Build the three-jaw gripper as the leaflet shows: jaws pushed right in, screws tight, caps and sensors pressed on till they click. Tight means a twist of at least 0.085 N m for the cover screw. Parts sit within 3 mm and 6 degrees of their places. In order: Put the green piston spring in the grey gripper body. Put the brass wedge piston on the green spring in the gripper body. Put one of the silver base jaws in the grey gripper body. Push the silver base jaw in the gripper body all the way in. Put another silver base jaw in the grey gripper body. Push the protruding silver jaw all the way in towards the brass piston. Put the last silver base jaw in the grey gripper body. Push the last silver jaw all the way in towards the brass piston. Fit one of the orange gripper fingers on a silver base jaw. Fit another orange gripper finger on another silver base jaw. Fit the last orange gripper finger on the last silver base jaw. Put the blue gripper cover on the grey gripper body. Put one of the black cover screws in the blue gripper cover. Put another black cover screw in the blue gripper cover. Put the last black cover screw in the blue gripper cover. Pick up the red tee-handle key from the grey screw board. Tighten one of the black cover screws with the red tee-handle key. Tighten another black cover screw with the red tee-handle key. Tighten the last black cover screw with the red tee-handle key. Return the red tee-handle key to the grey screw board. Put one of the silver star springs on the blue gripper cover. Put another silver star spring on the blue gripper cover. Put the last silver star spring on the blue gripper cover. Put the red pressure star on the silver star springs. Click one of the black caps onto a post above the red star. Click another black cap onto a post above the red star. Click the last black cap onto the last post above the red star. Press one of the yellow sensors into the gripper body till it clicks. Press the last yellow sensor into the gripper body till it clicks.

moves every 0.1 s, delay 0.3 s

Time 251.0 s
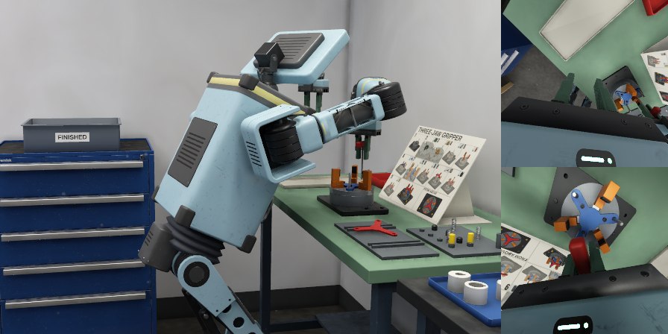C510 R596582772499600500413499550017e598527695 L562549843500600500577500436038e494527862

R500500499500445500500
R500501499500446500500
R500500499500446500500
R500500499499445500500e501505501
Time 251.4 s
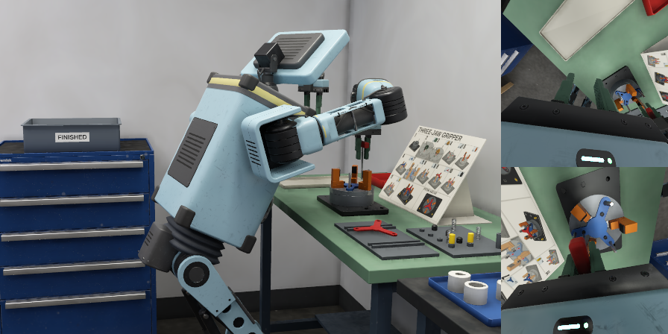C510 R596582772500600500408499461017e600531694 L562549843500600500577500436038e494527862

R501500499500446500500
R501500500500446500500
R501501500500445500500
R501499500500445500500
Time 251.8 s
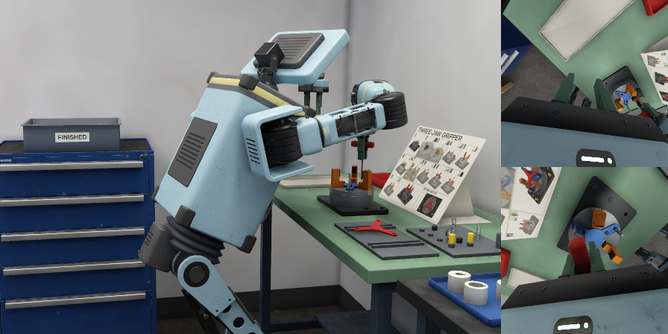C510 R596581771500600500456500410017e600533694 L562549843500600500577500436038e494527862

R501500500499445500500
R501500500500445500500e500501502
R501500501500447500500
R501500500500456500500
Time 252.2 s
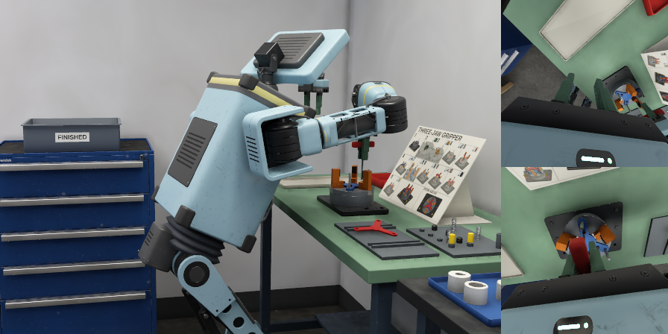C510 R597581771499600500536500407017e601536694 L562549843500600500577500436038e494527862

R500500500500467500500
R500500500500482500500
R499500500500493500500
hold
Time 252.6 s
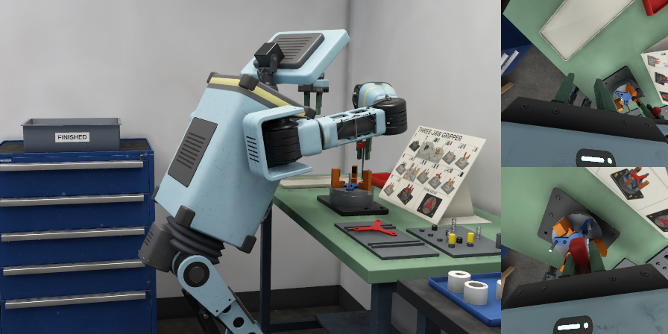C510 R597582771499600500590501457017e601538695 L562549843500600500577500436038e494527862

hold
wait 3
R501501501
R501502501
R500503500
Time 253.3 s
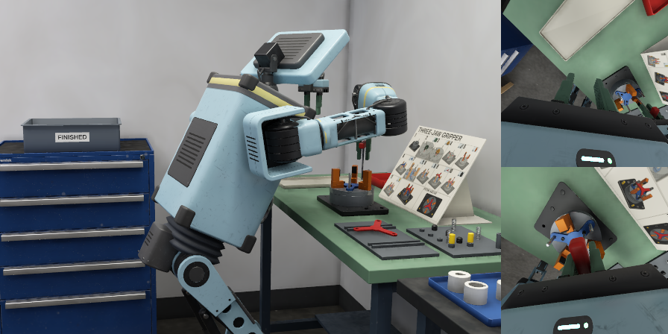C510 R597582771499600500593501463017e601538695 L562549843500600500577500436038e494527862

R500504500
R500505500
R500505500
R500504500
